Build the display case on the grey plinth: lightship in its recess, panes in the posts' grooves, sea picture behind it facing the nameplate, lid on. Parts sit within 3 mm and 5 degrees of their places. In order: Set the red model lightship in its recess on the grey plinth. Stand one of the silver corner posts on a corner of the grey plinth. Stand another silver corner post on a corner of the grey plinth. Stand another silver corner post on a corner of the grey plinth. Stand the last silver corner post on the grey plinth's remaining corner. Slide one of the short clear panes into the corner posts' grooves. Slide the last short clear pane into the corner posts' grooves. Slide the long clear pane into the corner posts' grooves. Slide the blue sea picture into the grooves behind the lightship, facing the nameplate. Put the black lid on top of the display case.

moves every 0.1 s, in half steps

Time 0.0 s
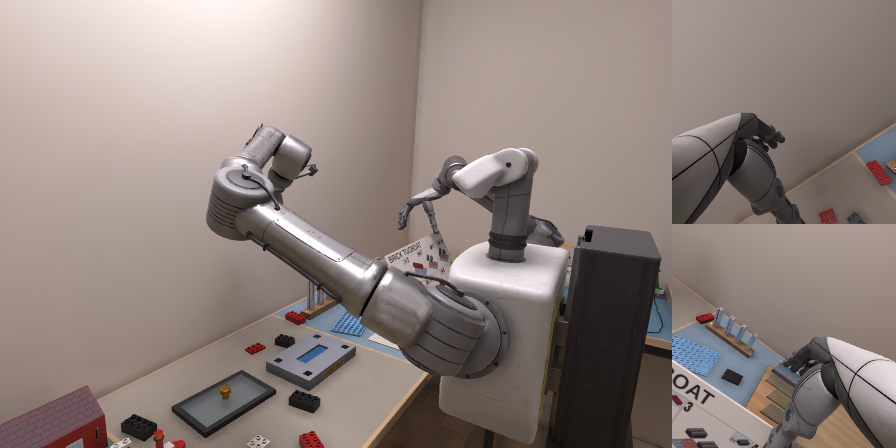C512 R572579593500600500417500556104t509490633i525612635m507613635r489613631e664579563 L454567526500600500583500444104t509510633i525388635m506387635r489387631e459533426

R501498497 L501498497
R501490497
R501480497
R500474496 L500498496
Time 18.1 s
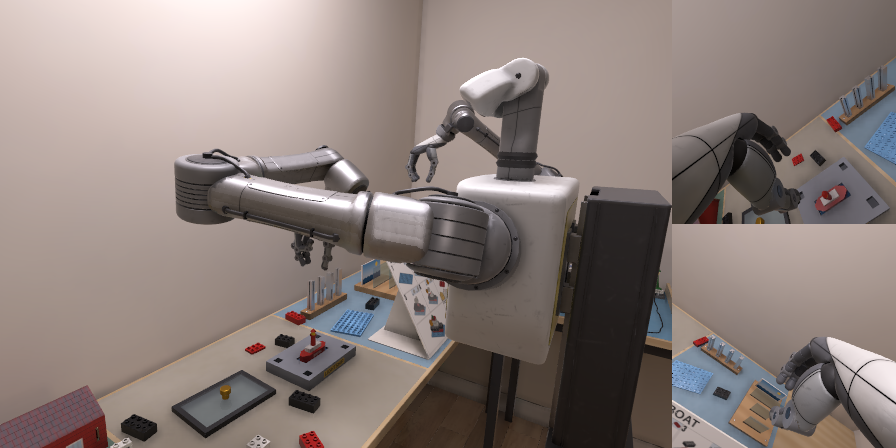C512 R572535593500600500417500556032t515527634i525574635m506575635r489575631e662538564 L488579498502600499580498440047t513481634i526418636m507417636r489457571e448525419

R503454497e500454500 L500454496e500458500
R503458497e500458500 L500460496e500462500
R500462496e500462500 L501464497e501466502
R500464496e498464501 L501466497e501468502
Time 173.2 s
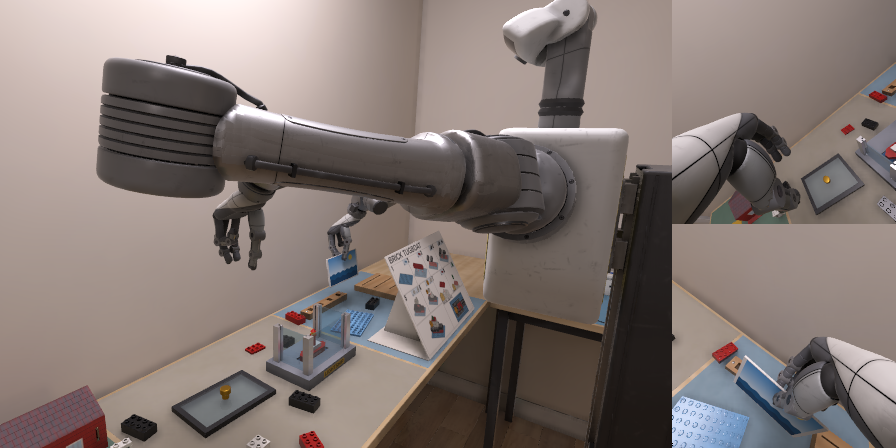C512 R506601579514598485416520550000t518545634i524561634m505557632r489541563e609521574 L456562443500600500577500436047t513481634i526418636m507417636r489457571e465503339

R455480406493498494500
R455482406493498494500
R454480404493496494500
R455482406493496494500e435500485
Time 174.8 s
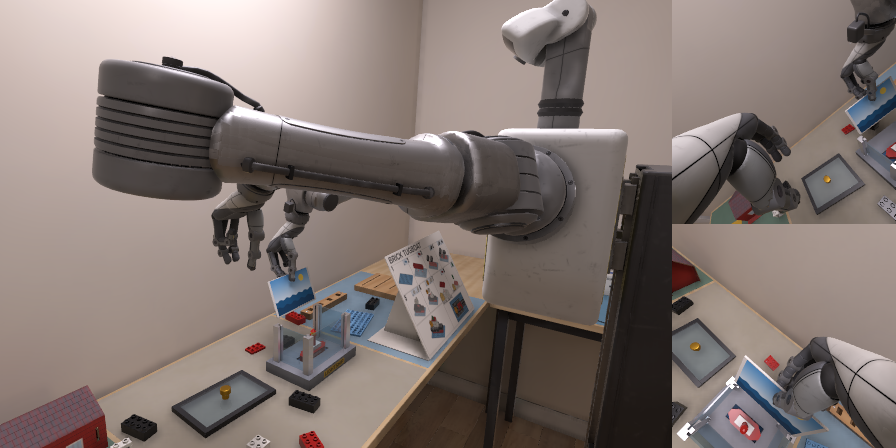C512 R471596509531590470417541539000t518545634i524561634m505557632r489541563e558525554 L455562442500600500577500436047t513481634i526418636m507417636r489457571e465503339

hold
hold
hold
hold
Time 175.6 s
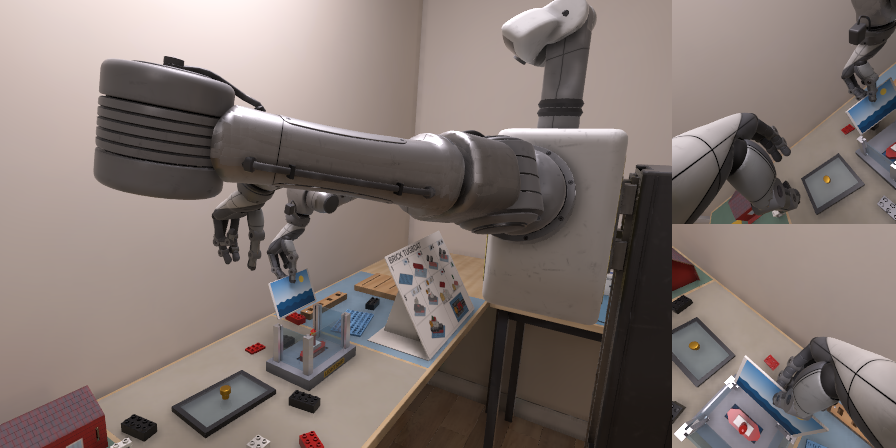C512 R472596510530590470417541539000t518545634i524561634m505557632r489541563e558526555 L455562442500600500577500436047t513481634i526418636m507417636r489457571e465503339

hold
hold
R503508501497498499500
R503514501493496499500
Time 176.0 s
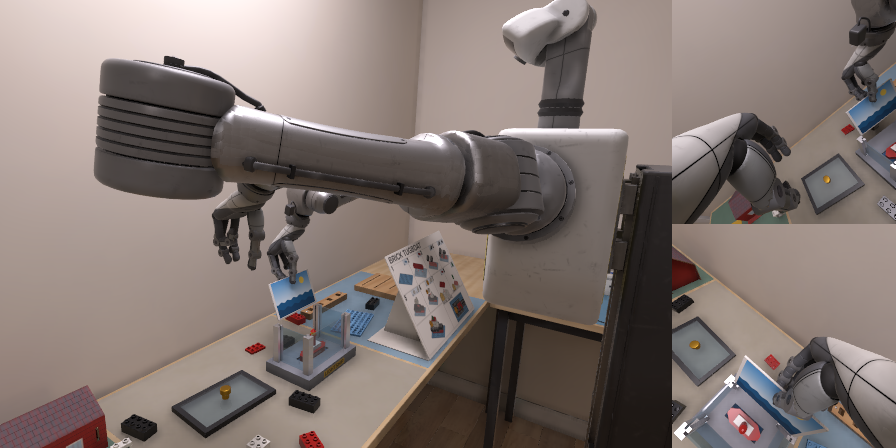C512 R472598510531590469417542537000t518545634i524561634m505557632r489541563e558526555 L455562442500600500577500436047t513481634i526418636m507417636r489457571e465503339

R503512501
R504506500
R505504498
R505502498501500502500
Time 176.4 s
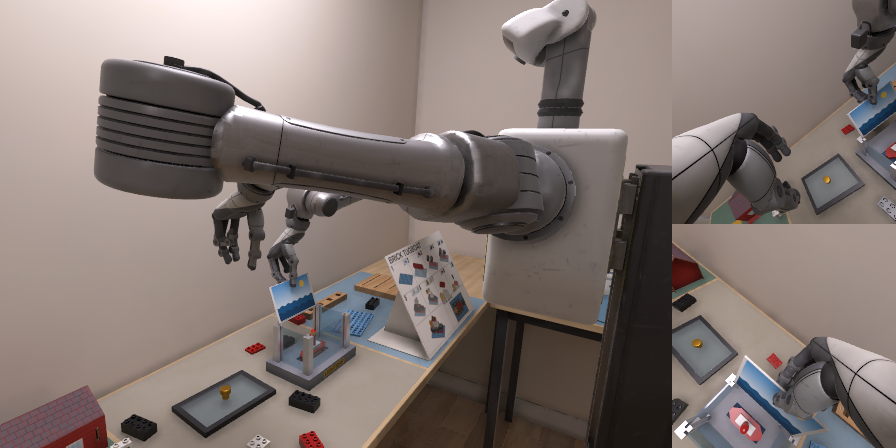C512 R472599510531589468417542536000t518545634i524561634m505557632r489541563e558528555 L455562442500600500577500436047t513481634i526418636m507417636r489457571e465503339

R509500496504500505500
R515500494507500510500
R522498490512500519500
R527494486518500527500
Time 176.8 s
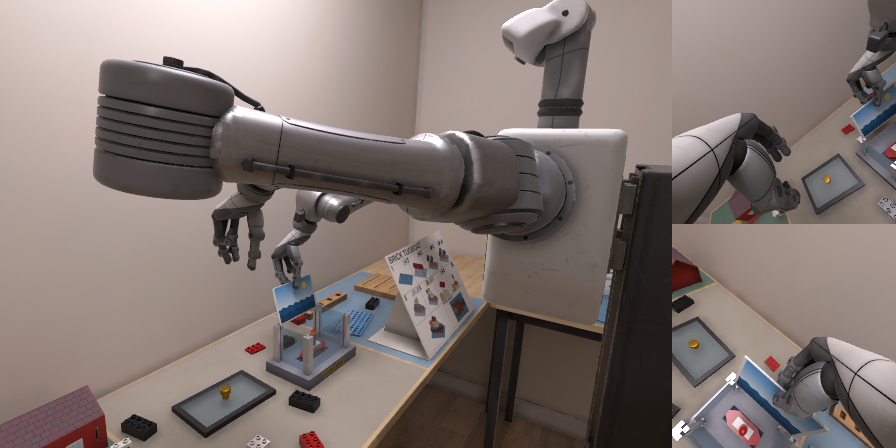C512 R474600508522594475413530539000t518545634i524561634m505557632r489541563e561529557 L455562442501600500577500436047t513481634i526418636m507417636r489457571e465503339

R527496482521500528500e523512514
R525500483518500527500
R520502487514500522500
R516504491511500515500
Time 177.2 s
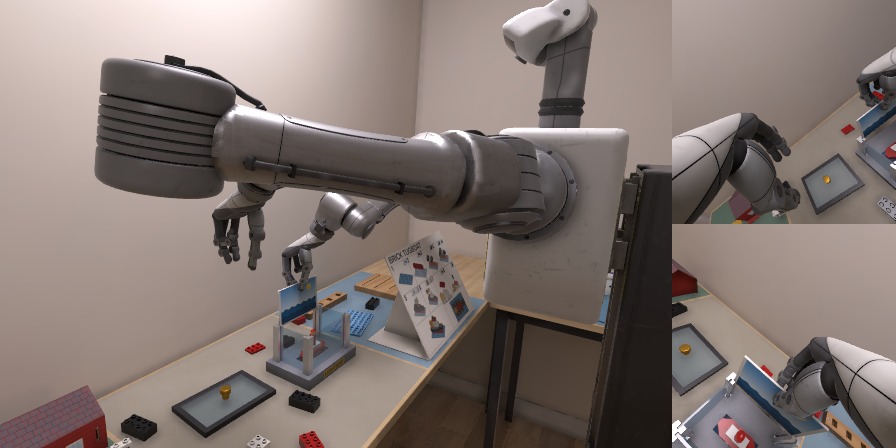C512 R478600506504599488409509541000t518545634i524561634m505557632r489541563e566533559 L456562442500600500577500436047t513481634i526418636m507417636r489457571e465503339

R511500495506500508500
R505500498
hold
hold
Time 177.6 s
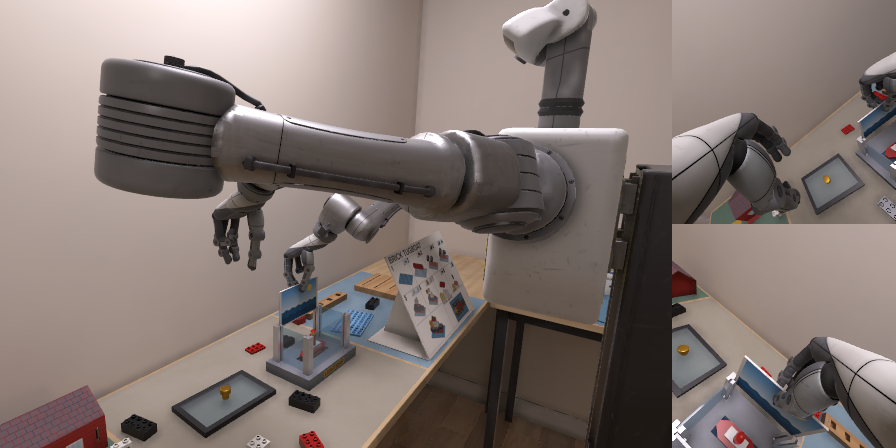C512 R478600505502599489409506542000t518545634i524561634m505557632r489541563e567534559 L455562442500600500577500436047t513481634i526418636m507417636r489457571e465503339

R504516500
R504536500
R503552501e498534490
R502562499e500538489
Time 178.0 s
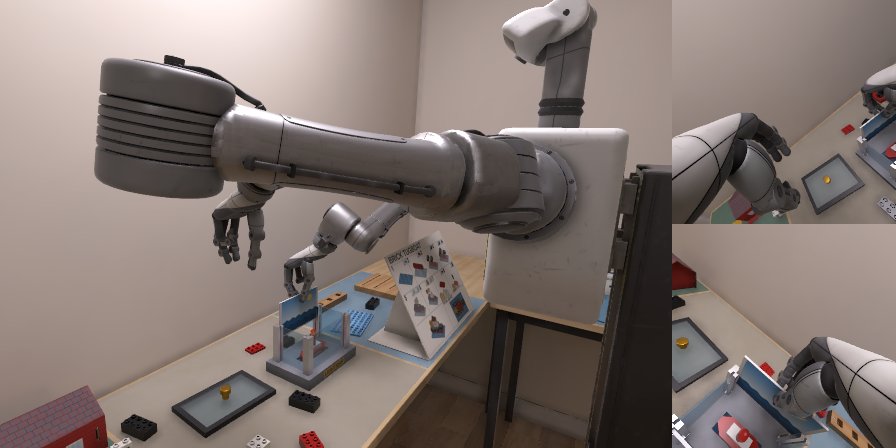C512 R478609505502599489409506541000t518545634i524561634m505557632r489541563e567539558 L455562442500600500577500436047t513481634i526418636m507417636r489457571e465503339

R502564499e502542488
R504560500e502540488
R504544500
R504528500
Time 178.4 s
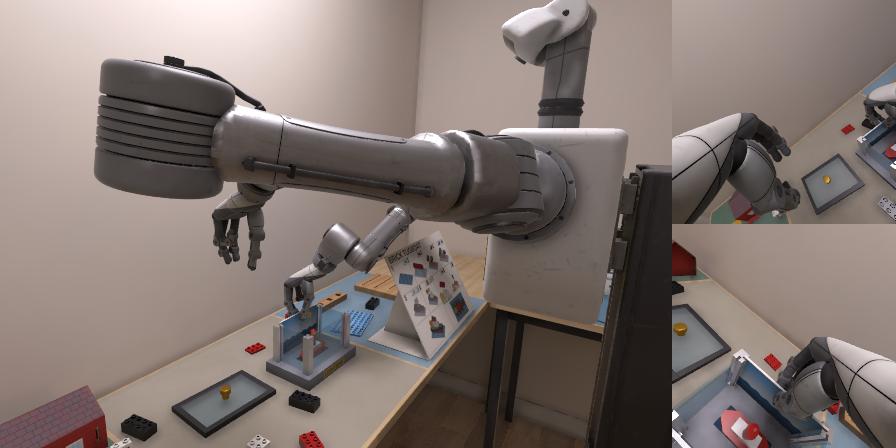C512 R479621505502599489409506541000t518545634i524561634m505557632r489541563e568547556 L455562442500600500577500436047t513481634i526418636m507417636r489457571e465503339

R503512501
hold
hold
Rt501503499i499496499m500496499
R503496501t500501500i500498500m500499500
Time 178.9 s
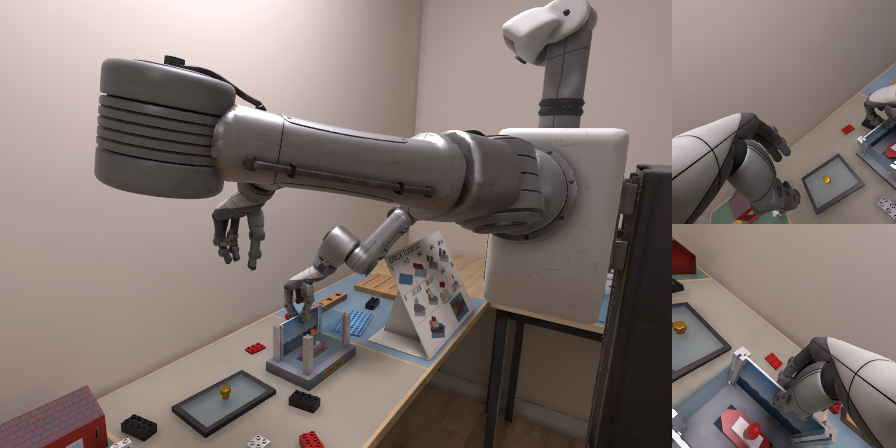C512 R478622505502599489409506541000t518545634i524561635m505557632r489541563e568548556 L455562442500600500577500436047t513481634i526418636m507417636r489457571e465503339

Rt500500499i500501500m500500499
Rt500501500m500501500
Rt500500499i500501500
R502496499i500501500m500501500
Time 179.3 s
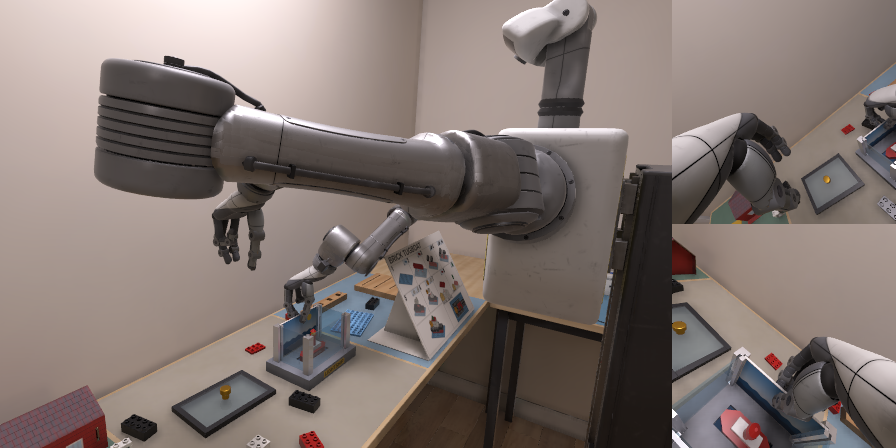C512 R478622505502599489409506542002t517543634i524562635m505559632r489541563e568548556 L455562442500600500577500436047t513481634i526418636m507417636r489457571e465503339

R502494499t500497500i500503500m500503500
R503492501t499491500i500507500m500508501r500501502
R504484500t498491500i501506500m501509502r500501505
R504474500t499493500m501507502r500501505
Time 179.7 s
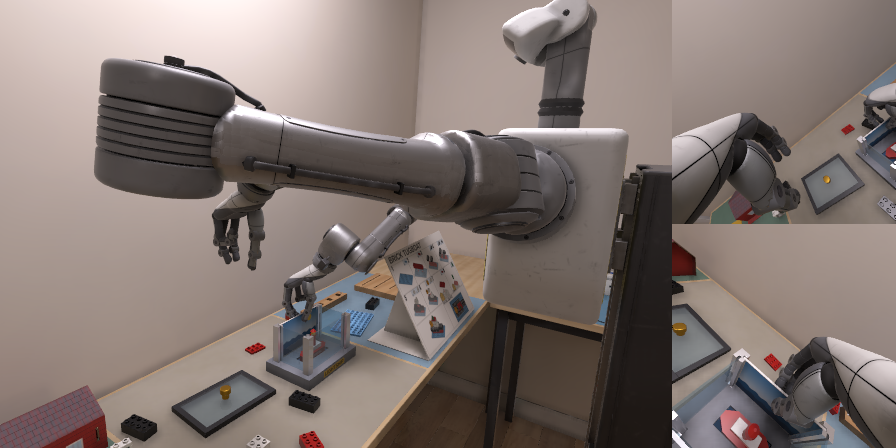C512 R478620505502599489409506542015t516536634i525568635m506566633r489542566e568547556 L455562442500600500577500436047t513481634i526418636m507417636r489457571e465503339

R503462501m501503502r500501505
R502460499i500499500r500501503
R502472499i500499501r500501502
hold
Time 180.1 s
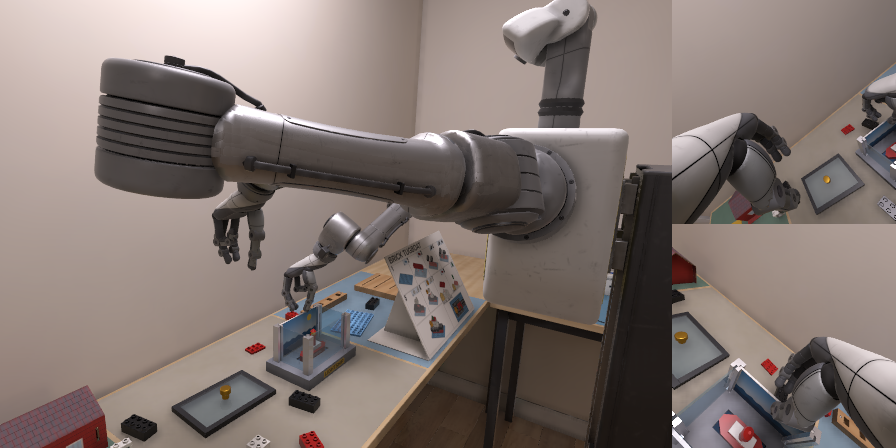C512 R478613505502599489409506542020t516533634i525569635m507569635r489543571e568543557 L455562442500600500577500436047t513481634i526418636m507417636r489457571e465503339

hold
hold
R506494519 L498522505t500499500i500501500m500501500
R509486542e521478519 L492548512t500494499i500504499m500503499r500500499
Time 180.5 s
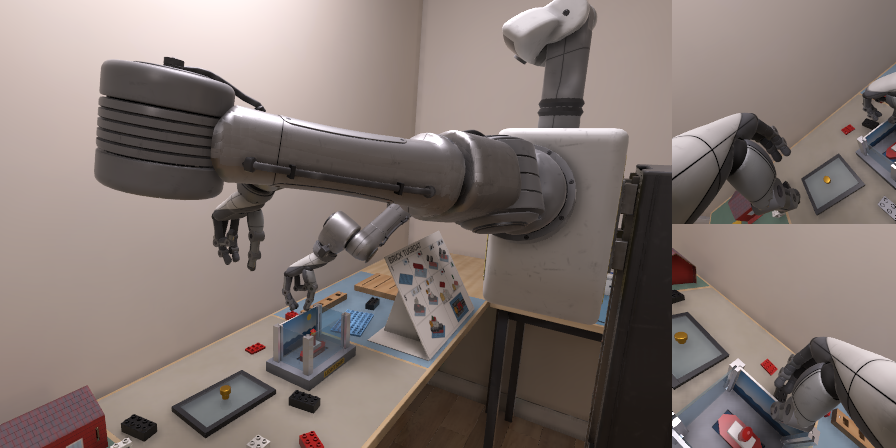C512 R479612506502599489409506542020t516533634i525568636m507569635r489543571e569543558 L455564443501600500577500436047t513480634i526418636m507417636r489457571e465504340

R513480564e534466529 L485574520t500499500i500502500m500502500r500500501
R517476578 L480590524r500500501
R517472589 L478600525
R518472590 L478602525
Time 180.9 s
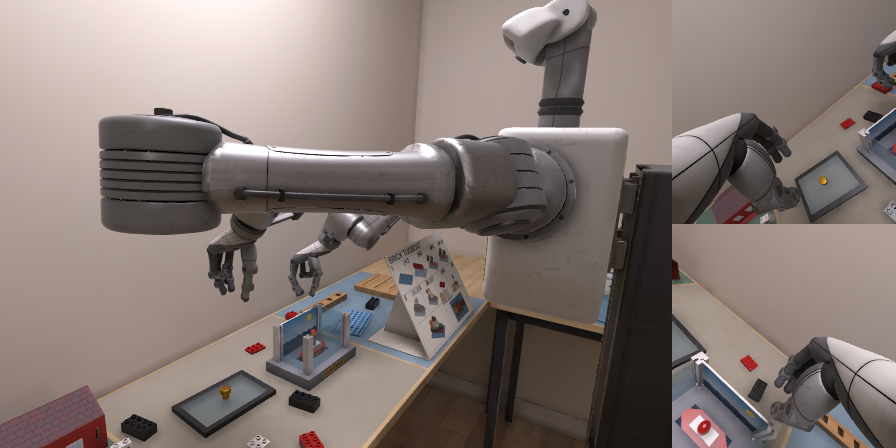C512 R481608522502599489409506541020t516533634i525568636m507569635r489543571e578535565 L450583447501600500577499436043t514479634i526420636m507419635r489457572e461514346

R517474584 L478604525
R515476574e534468518 L478604525
R512480558e523472512 L476606526
R510486539e517480508 L475604524
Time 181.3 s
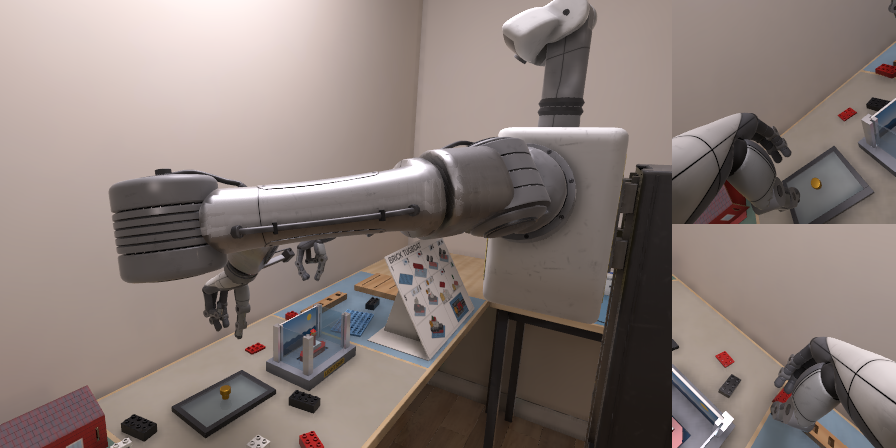C512 R484603538502599489409506541020t516533634i525568636m507569635r489543571e587529569 L445606453501600499577499436044t514479634i526420636m507419635r489457572e459528353

R506492519 L480600520
L487592515502500504500
L493572509
L499552503
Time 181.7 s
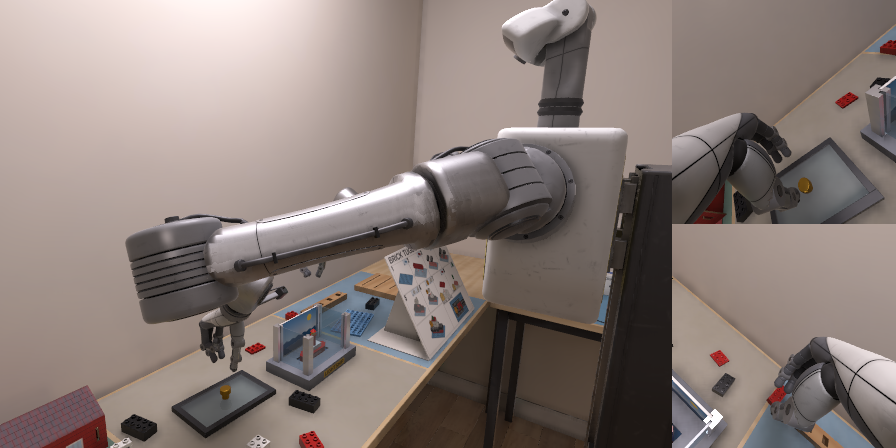C512 R485602541502599489409506542020t516533634i525568636m507569635r489543571e588527570 L442626457500600500577500436044t514479634i526420636m507419635r489457572e459541359

L502526499
hold
R502498499
hold
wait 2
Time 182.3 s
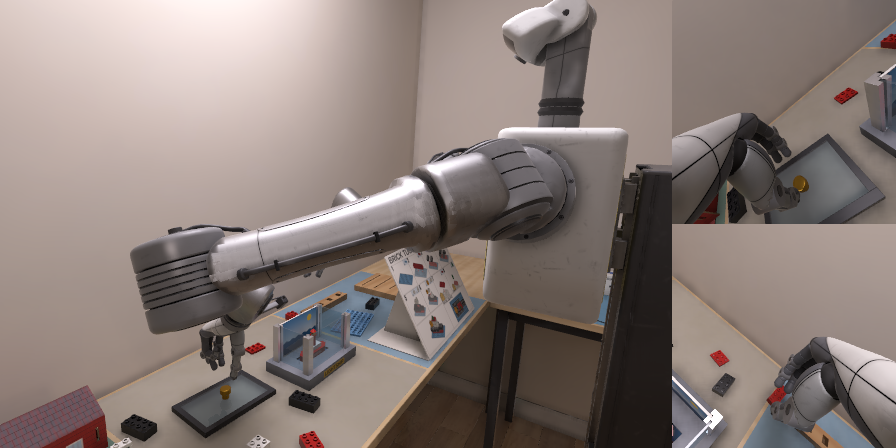C512 R485602541502599489409506542020t516533634i525568636m507569635r489543571e588527570 L442629457500600500577500436044t514479634i526420636m507419635r489457572e460543360

L503498501
R501498497
L501496502
hold
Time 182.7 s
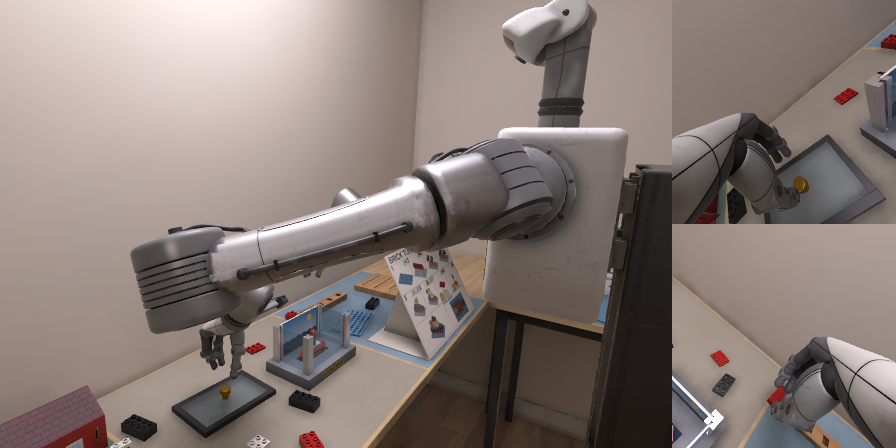C512 R485602541502599489409506542020t516533634i525568636m507569635r489543571e588527570 L441629457500600500577500436044t514479634i526420636m507419635r489457572e460543360

hold
hold
L502514495
L503528492
L503540492
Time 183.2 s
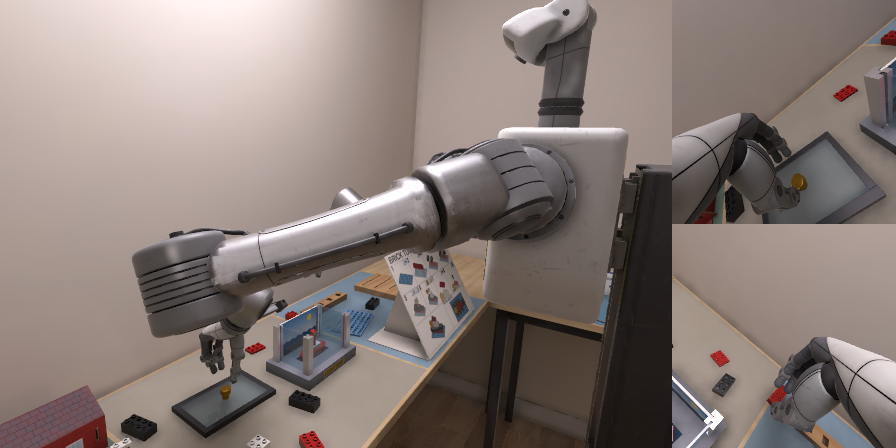C512 R485602541502599489409506542020t516533634i525568636m507569635r489543571e588527570 L441632456500600500577500436044t514479634i526420636m507419635r489457572e460545360

L502542495
L503536497
L504528498
L502514499500500500500
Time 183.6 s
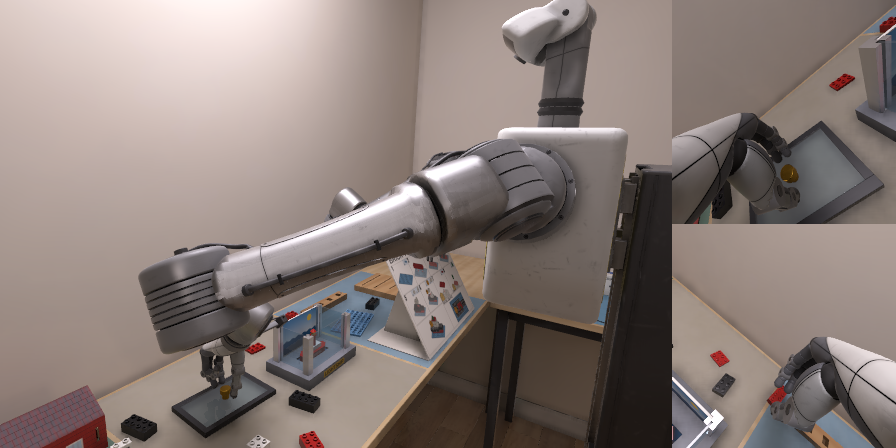C512 R485602541502599489409506542020t516533634i525568636m507569635r489543571e588527570 L442640456500600500577500436044t514479634i526420636m507419635r489457572e462549361

hold
hold
Lt501492500i499507500m500507500r500501495
Lt502485500i501506501m500506502
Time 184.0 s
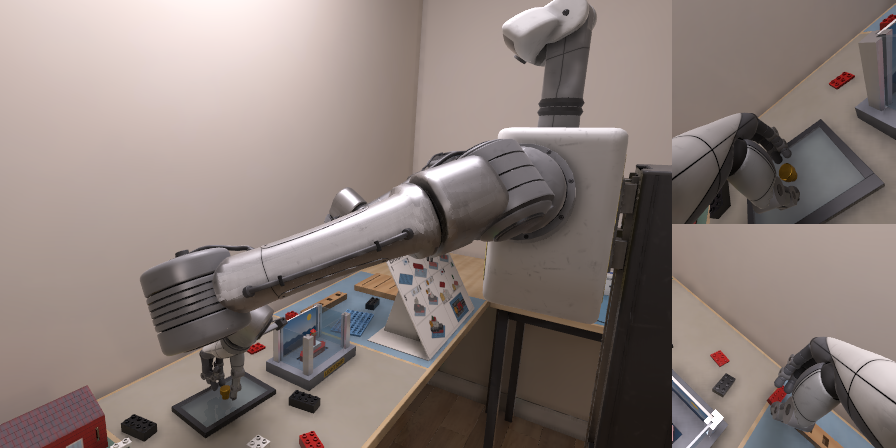C512 R485602541502599489409506542020t516533634i525568636m507569635r489543571e588527569 L441641456500600500577500436036t514475634i525423636m507423636r489457569e462550361

Lt502485500i501506501m500506502r500501495
Li500506500m500507500r500502496
Lt501494499i499508499m500509498
Lt501493499i499508499m500509498r500501498
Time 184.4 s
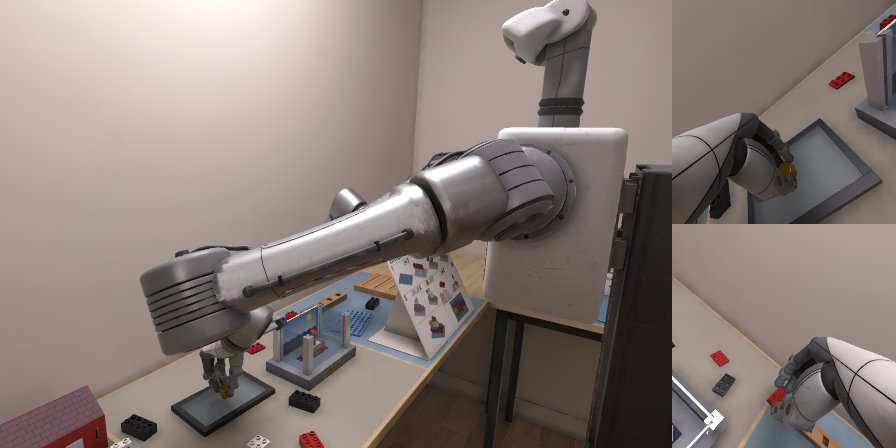C512 R485602541502599489409506542020t516533634i525568636m507569635r489543571e588527569 L441641456500600500577500436017t516464635i526431636m507430637r489459564e462550361

Lt501492498i499508499m499509498
Lt502490497i499508499m499509498
Lt502491497i498509498
Lt502490497i498511497
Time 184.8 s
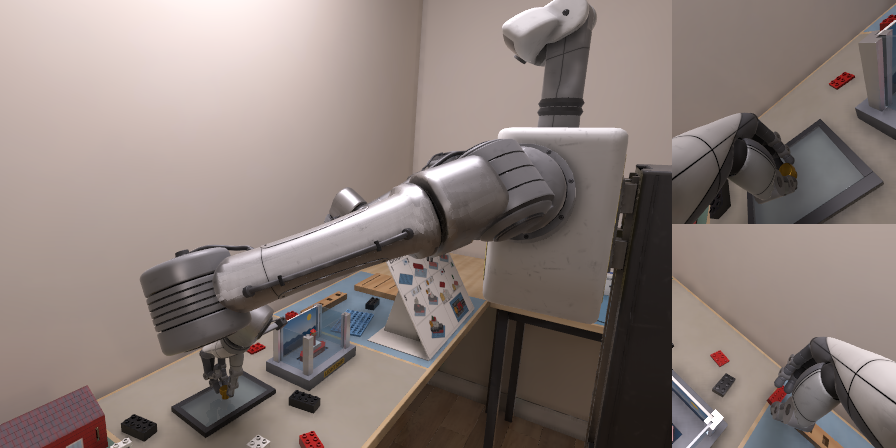C512 R485602541502599489409506542020t516533634i525568636m507569635r489543571e588527570 L441641456500600500577500436016t516466635i525434636m506433637r489459564e462550361

Lt502488496i498511496
Lt503485496i498509497
L504494498
L502476499
L500452500500498500500
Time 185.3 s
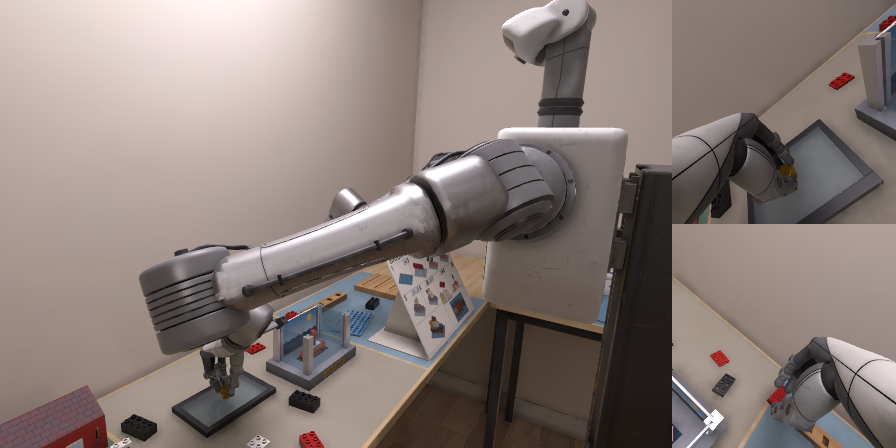C512 R485602541502599489409506542020t516533634i525568636m507569635r489543571e588527570 L442639456500600500577500436015t516466635i524435636m506434637r489459564e461549361

L502428499
L504410500
L507400506500498500500
L514398511
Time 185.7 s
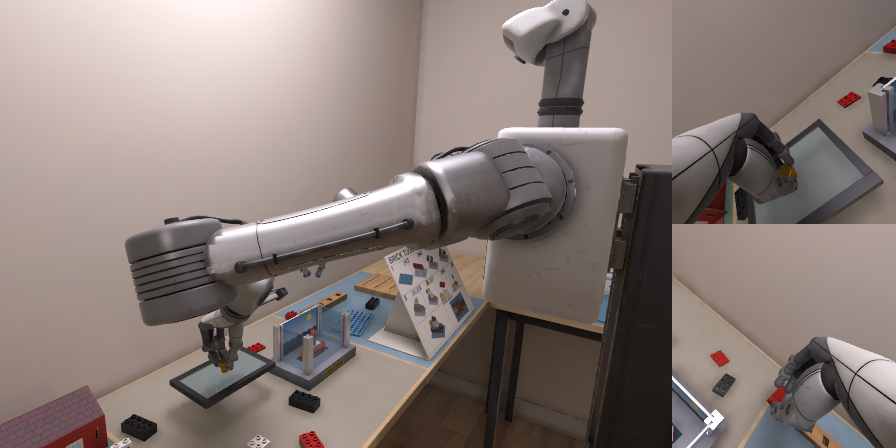C512 R485602541502599489409506542020t516533634i525568636m507569635r489543571e588527570 L442622456500600500578500438015t516466635i524435636m506434637r489459564e459538358

L529408527
L546422541499498498500
L562446556
L570466565500498500500
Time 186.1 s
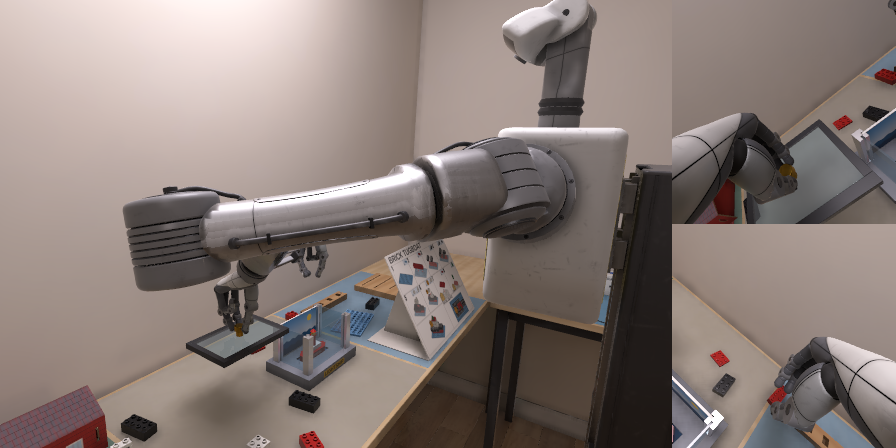C512 R485602541502599489409506542020t516533634i525568636m507569635r489543571e588527570 L451605464500600500579500439015t516466635i524435636m506434637r489459564e457532364

L576480569500498500500
L577484571
L576486569498498501500
L576488569
